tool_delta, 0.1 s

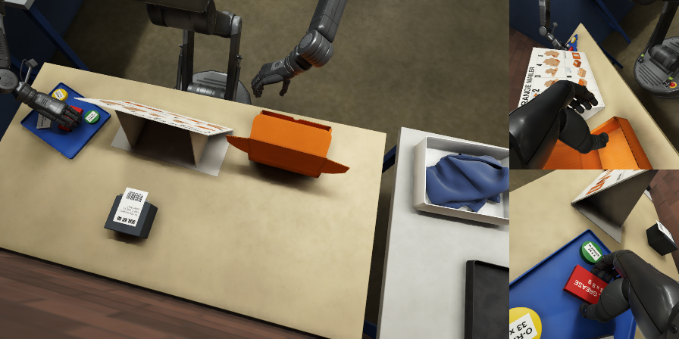R -717 1000 553, 0 100 0, 94 0 -34, 55, tips 15 12 124, 21 82 125, 4 82 125, -13 83 122, -27 85 109. L 38 826 543, -4 99 -17, 97 0 -24, 52, tips 15 -14 124, 21 -80 125, 4 -81 125, -12 -81 121, -27 -83 109. Base. Camera 1818, -2 95 32, 100 2 0

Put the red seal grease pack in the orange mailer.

R501499501500500500499t500500500i500499500m500499500r500498500l500499500 L500500500500500500499t500500500i500501499r500499500l500499500 B500500500
